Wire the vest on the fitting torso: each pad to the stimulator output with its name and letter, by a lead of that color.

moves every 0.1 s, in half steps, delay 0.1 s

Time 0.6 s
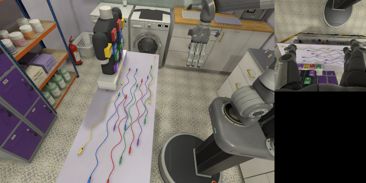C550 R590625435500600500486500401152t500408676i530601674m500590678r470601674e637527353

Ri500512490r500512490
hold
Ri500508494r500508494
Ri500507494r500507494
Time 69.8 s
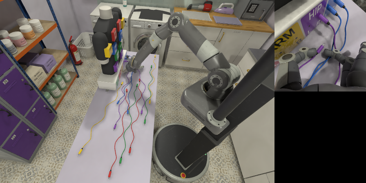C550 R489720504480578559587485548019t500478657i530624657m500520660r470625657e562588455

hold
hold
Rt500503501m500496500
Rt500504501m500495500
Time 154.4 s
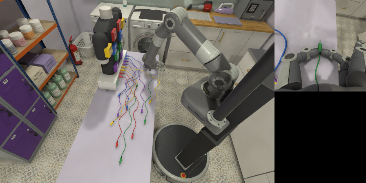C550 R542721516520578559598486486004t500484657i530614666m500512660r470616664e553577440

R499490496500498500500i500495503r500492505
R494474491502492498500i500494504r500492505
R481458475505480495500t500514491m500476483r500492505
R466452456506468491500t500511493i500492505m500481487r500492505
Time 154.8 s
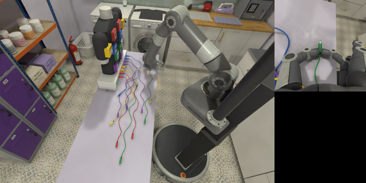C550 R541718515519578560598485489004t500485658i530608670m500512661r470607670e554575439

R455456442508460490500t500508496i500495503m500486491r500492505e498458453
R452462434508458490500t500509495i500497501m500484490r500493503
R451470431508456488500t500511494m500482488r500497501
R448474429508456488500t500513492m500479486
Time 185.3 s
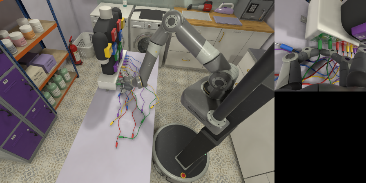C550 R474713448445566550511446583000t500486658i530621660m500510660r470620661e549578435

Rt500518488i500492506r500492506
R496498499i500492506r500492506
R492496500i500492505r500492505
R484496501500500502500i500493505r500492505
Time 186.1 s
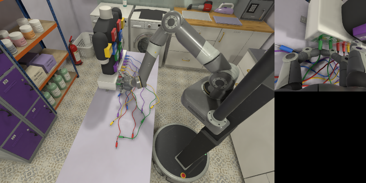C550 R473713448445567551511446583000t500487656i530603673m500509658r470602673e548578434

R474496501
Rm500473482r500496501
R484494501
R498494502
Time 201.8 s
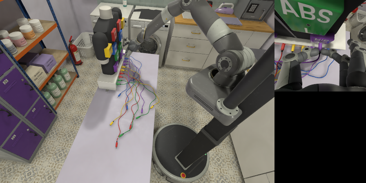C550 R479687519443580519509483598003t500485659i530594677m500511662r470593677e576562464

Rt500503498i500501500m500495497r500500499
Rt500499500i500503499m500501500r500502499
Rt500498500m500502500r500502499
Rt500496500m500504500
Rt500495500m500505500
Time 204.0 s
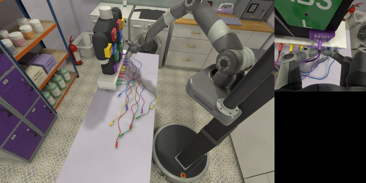C550 R481690519440577521512483598011t500481658i530623659m500516660r470622660e582566468

Rm500495500
Rm500495500
Rt500503498i500501499m500496497r500503497
Rt500509495i500498502m500490493r500499500
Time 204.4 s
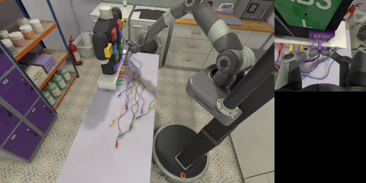C550 R481690519440577521513483598005t500482658i530623659m500510661r470621660e582566468

Rt500511495i500493506m500487491r500495504
R498498500i500491507r500493506
R494498501t500510496i500490507r500494504
R488498500t500510495i500492506m500486491r500496503
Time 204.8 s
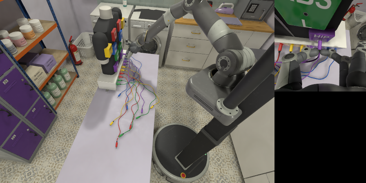C550 R481690519440577521513483598002t500484657i530617664m500509660r470614666e581566468

R481498498t500512494i500492505m500483489r500496502
R475498497t500514493i500492505m500480487r500494504
R473498496t500515492i500496502m500477485r500496502
R471496496t500516491i500496502m500475483r500494503
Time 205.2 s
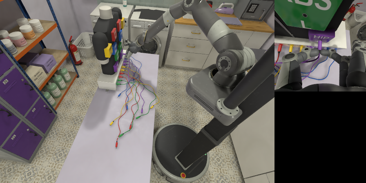C550 R480690519441578521513483598001t500485657i530606671m500509659r470608670e580566467

R473498496t500518489i500495502m500472480
R471498496i500494503r500494503
R475498497i500494503r500494503
R487498499i500494503r500494503
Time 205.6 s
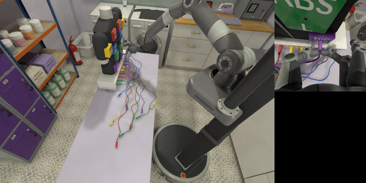C550 R479690519441578522513483598001t500485657i530602673m500509659r470603673e578566467

R500496500
R502496502r500496501
R500496502
R498496500500500500500
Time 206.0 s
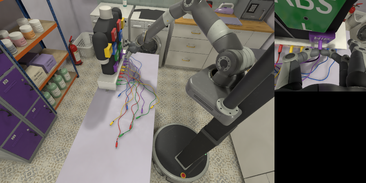C550 R479690519440577521513483598000t500486657i530595676m500509660r470596676e580566468

R500496502
Rt500518489r500501500
Rt500513492i500507496m500479486r500508497
Rt500503497i500517491m500495495r500520489
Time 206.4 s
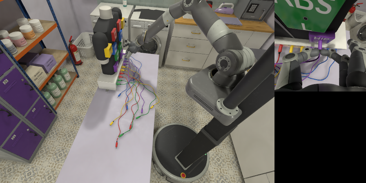C550 R479690519441578521512483598000t500486657i530595676m500509660r470594676e580566467

R500498502t500496500i500528482m500507500r500522487
R500498500t500495500m500509500r500519487
Rt500495501i500514489m500509501r500514489
Rt500496501m500505501r500509493
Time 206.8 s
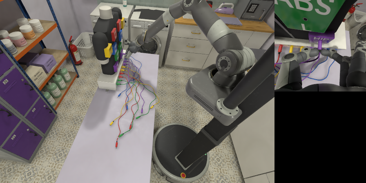C550 R479689519441578521513483598004t500484657i530615665m500511659r470614666e580566467

R500502498t500498500m500501500
R502500498t500500501
R511490492500498500500t500501500
R521480481500494500500
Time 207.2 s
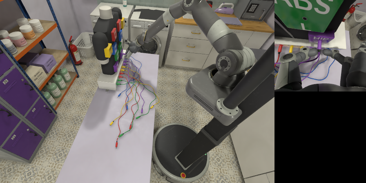C550 R479689519441577521513483598015t500480658i530624658m500518660r470625657e580566468

R531474461500482500500
R538474439498470498500
R538476419498462498500
R537484402498458500500
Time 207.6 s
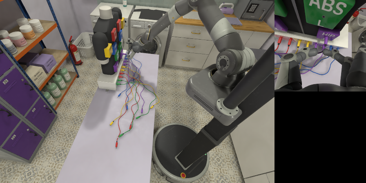C550 R486684511439578514500483598013t500481658i530624657m500517660r470625657e589560469

R533494395498456500500
R531500393498454498500
R527506392498454498500
R524512391498454498500e508498500
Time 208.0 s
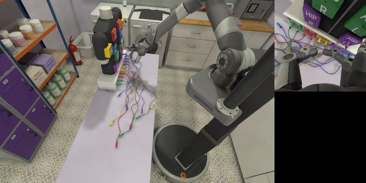C550 R493682488438578494469483593013t500481658i530624657m500517660r470625657e600556470

R525516393498454498500e498502500
R525518393498454498500e492506502
R525522393498456498500e486510503
R523526393498456498500e478512501
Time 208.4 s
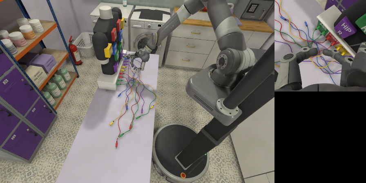C550 R499685464444578473439483578013t500481658i530624657m500517660r470625657e601556470

R523528395498454498500e471516500
R523530395498454498500e465518499
R525534397498456498500e459520498
R525536397498456498500e452522496
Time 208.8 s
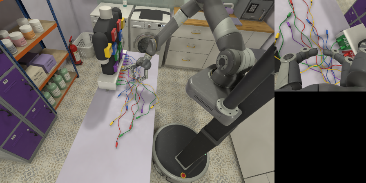C550 R504691441457578455416484553013t500481658i530624657m500517660r470625657e595559470

R524538399498456498500
R526540401500458498500
R529544402500458498500
R528544408500458500500
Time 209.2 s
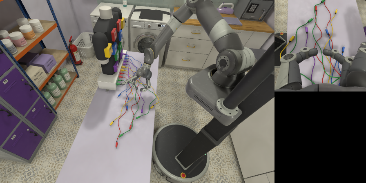C550 R510700418474578443404485523013t500481658i530624657m500517660r470625657e584565469

R523542424500468500500
R519536443500480498500
R512522469500490498500
hold
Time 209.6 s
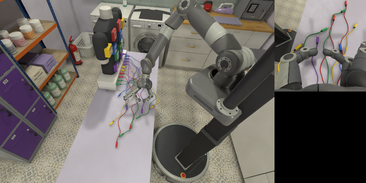C550 R516709401490578438401486499013t500481658i530624657m500517660r470625657e572572466

hold
hold
R499520478500508500500
R499542457500516500500
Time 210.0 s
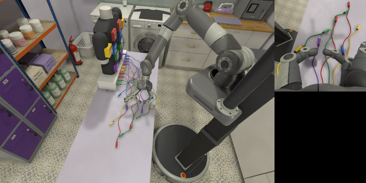C550 R517710400491578438401486497013t500481658i530624657m500517660r470625657e571573465

R500544459500514500500
R499534476500510502500
R500524490
R502518498
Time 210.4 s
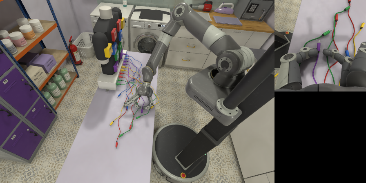C550 R516717392485578439401486506013t500481658i530624657m500517660r470625657e569581466

hold
hold
R500502500
hold
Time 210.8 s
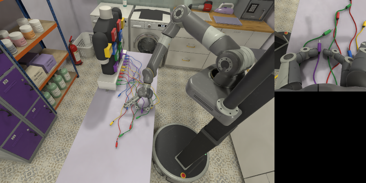C550 R516720391484578439401485507013t500481657i530624657m500517660r470625657e569583467

Rt500503501m500496500
Rt500504501m500495500
hold
Rt500504500m500495500
Rt500503500m500495500
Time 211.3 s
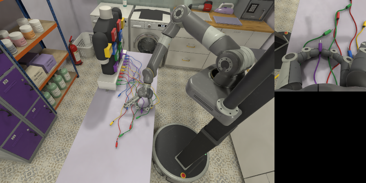C550 R516720391484578439401485507005t500485658i530624657m500513660r470625657e569583467

Rt500502498m500495497
Rt500509494i500497503m500483489r500496503
Rt500516489i500493506m500473481r500493506
Rt500519488i500491508m500470478r500493506
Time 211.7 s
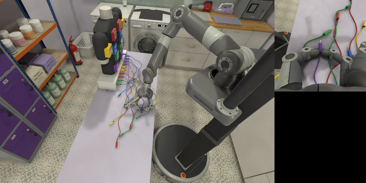C550 R516720391484578439401485507004t500485657i530623658m500513660r470623658e569583467

Ri500492507r500492506
R498500500i500492506r500492506
R498488502500502498500i500493505r500492506
R497470505500508498500t500519487i500495504r500492506
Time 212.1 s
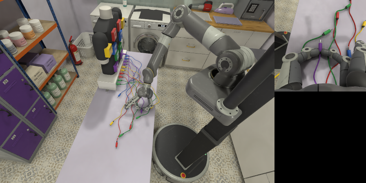C550 R516720392483578439401485507004t500485658i530613667m500512661r470618662e569583467

R489448517500520498500i500494504r500492505
R482432532498532498500t500516490m500473482r500492505
R476424550498540498500t500513492i500496503m500478486r500492505
R472426561498546498500t500511493m500481488r500492505
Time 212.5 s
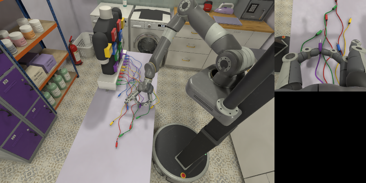C550 R513708397474578443404486526004t500485658i530604673m500512661r470608669e575574468

R470434570498548500500t500513492i500503498m500478486r500492505
R471442576498546500500t500515490i500503498m500476483r500492504
R470450582498546500500t500517489m500473481
R469458586498548500500t500519487i500500499m500471478
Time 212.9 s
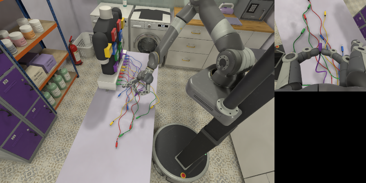C550 R506694413456578455419487558004t500485658i530606671m500512661r470599675e589563470

R470466590498548498500m500470477r500497501
R470470590498546500500i500498501
R468478590498546500500i500494503
R468484590498548500500
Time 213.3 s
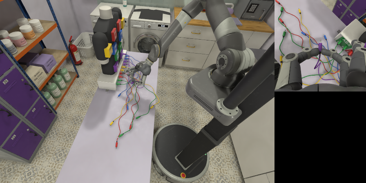C550 R499686433443578472445489583004t500485658i530605671m500512661r470595676e599557470

R466488591500548500500
R465492589500548500500i500496502
R463498585500548498500i500496502
R458502584500546498500e473510499
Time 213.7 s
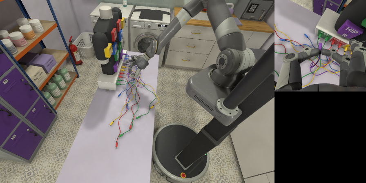C550 R492684451438578491474491596004t500485658i530599674m500512661r470595676e600557470

R453506577500544500500
R452510565500540500500
R458510545502528500500
R464510524502512500500
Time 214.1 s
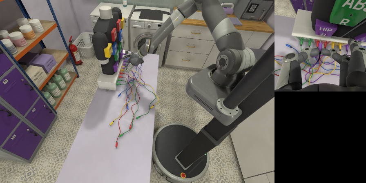C550 R481685470439578512509492599004t500485658i530596676m500512661r470595676e593559469

R480506510502504500500
Rt500517489i500497501m500473482r500498501
Rt500513492i500495502m500478486r500494502
Rt500510494m500483490
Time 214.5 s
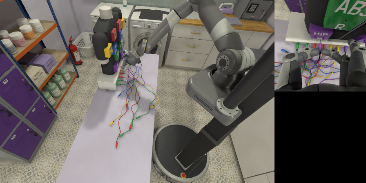C550 R478687473440578515513492599003t500485659i530595676m500512661r470594677e587561468

Rm500484490r500498501
Ri500500499r500502499
R498500498
R493500497500500498500i500502499r500503499
R492502500499500496500
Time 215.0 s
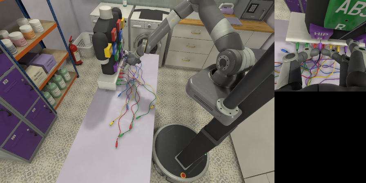C550 R477687472440578515513491599004t500485659i530592677m500512661r470591677e587561468

R492500500
R494500501
R492500502
R492500502
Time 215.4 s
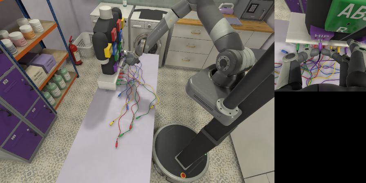C550 R476687472441579514513492599004t500485659i530594677m500512661r470594677e584559466

R494500499
hold
R498500500
hold
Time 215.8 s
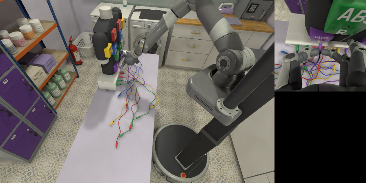C550 R475687473441579514513492599004t500485659i530594677m500512661r470594677e582559466

R498500498
Rt500511493i500501500m500483489r500501500
Rt500513492m500480487
Rt500515490m500477485
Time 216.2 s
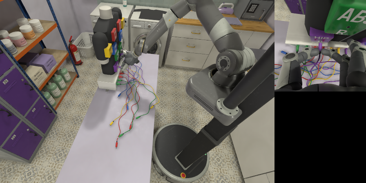C550 R474687473441579514513492599004t500485659i530594677m500512661r470594677e582559466

R498500500t500517488m500473481
Rt500519487m500471479
R496498501t500520486m500470477
hold
hold
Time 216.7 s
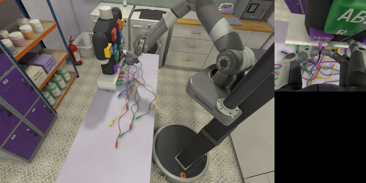C550 R474687473441579514513492599003t500485659i530595677m500512661r470595677e582559465

hold
R496500501
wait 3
R494500501
R492500502
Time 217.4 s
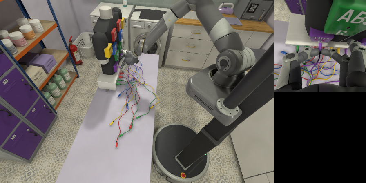C550 R474687473441579514513492599003t500485659i530595677m500512661r470595677e582559465

R490498502
R490498502
R492500502
R492498502
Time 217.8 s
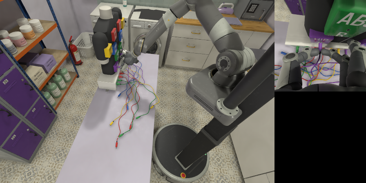C550 R473687473441580514513492599003t500485659i530595677m500512661r470595677e581559465

hold
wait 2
R496500501
R498500500
hold
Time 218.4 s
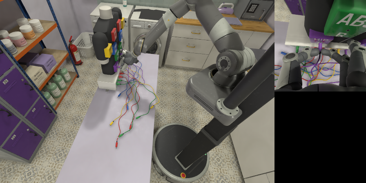C550 R473687473441580514513492599003t500485659i530595677m500512661r470595677e581559465

hold
Rt500511493m500483490
Rt500500499m500499500
Rt500498500m500501500
Rt500497500m500503500
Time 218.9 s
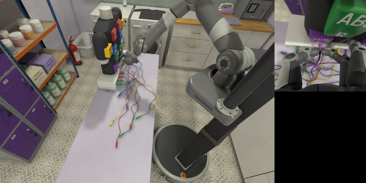C550 R473687473441579514513491599004t500485659i530595677m500512661r470595677e581559465

Rt500496500m500505500
Rt500496500i500510495m500505500r500510495
Ri500517491m500503499r500517491
Ri500521487r500517490
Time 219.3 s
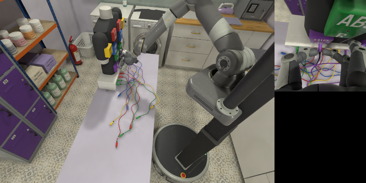C550 R473687473441579514513491599012t500481659i530599675m500517661r470599675e581559465

Ri500519487r500515490
Rr500511492
R502502500i500509493r500512491
R504508501i500505496r500508493
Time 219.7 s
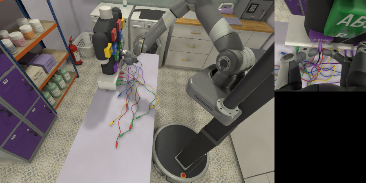C550 R473687473441579514513491599013t500480658i530620661m500517660r470618663e581559465

R507512503500500502500
R507514503i500502498r500504496
R507510503t500501500
hold
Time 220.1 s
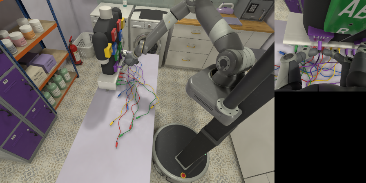C550 R474689473440579514513491599013t500480658i530623658m500517660r470621661e583562467

hold
Ri500503497
hold
Rt500505500i500502498m500495500r500504497
hold
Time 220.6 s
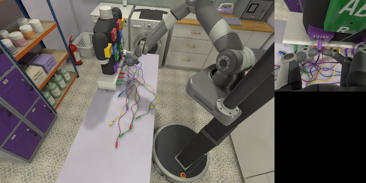C550 R474690473440579514513491599013t500481658i530623659m500517660r470621660e583563468

Rm500495500
Rt500499500m500495500
R500500500t500500499m500499499
Rt500507495i500501499m500489493r500497503
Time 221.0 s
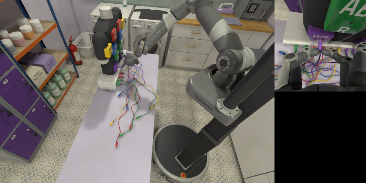C550 R474690473440579514513491599005t500484659i530622660m500512661r470625657e583563468

Rt500514491i500497502m500479486r500493506
Rt500519488i500494505m500472480
Ri500492506r500492506
R496496501i500494504r500492506
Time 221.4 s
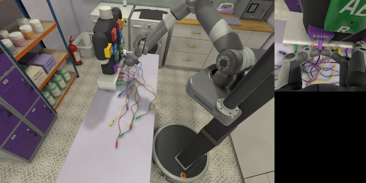C550 R474690473440579514513491599000t500486657i530615665m500509659r470619662e583563468

R492496500t500518489i500495503r500492506
R484496501500502502500i500499501m500473481r500492505
R478498501i500502499r500492505
R474498501r500492505
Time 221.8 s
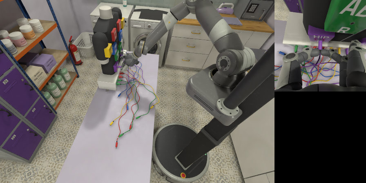C550 R474690473440579515513492599000t500487657i530605672m500510659r470609669e582563467

R470498502r500492505
R474498501r500492504
R472498502
hold
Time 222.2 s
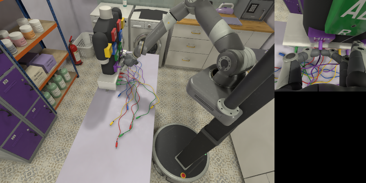C550 R473690473440579515514492599000t500487656i530608670m500510658r470600674e581564467

R480496502r500496501
R494494501
R502494502
R503496504
